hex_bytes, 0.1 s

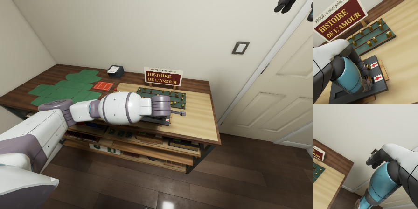R 395 43 406, 0 100 0, 20 0 98, 119, tips 21 -14 152, 30 130 154, 6 130 155. L 47 562 416, -1 100 0, -9 0 -100, 3, tips 22 -41 153, 24 -73 155, 9 -55 79. Base. Head 12 47. Camera 626, 0 74 68, 100 0 0

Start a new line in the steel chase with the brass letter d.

8008008008008008000008008008008008008008008008007FC7F8820800800800FFF800800800800800800800800800800800800800800
